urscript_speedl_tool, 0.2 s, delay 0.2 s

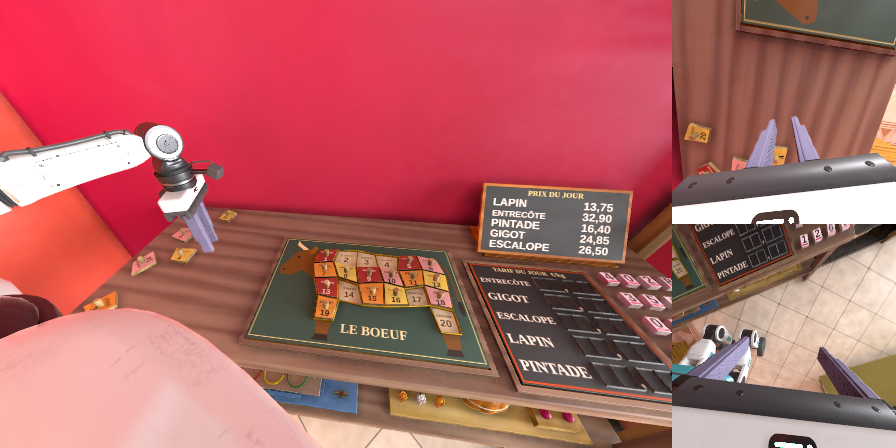R 465 198 -96, 0 100 0, 81 0 -59, 128. L -326 397 432, 2 100 0, 17 0 -99, 28. Base. Head 36 38. Camera 468, 0 62 79, 100 0 0

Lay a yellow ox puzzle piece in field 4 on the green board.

speedl(in_tool([0.000, 0.000, 0.000, 0.00, 0.00, 0.00]), a=5) # right
rq_move(0) # right
speedl(in_tool([-0.167, -0.058, 0.038, -0.01, -0.02, -0.08]), a=5) # left
rq_move(198) # left
set_base([0.000, 0.000, 0.00])
set_head([0.00, 0.00])
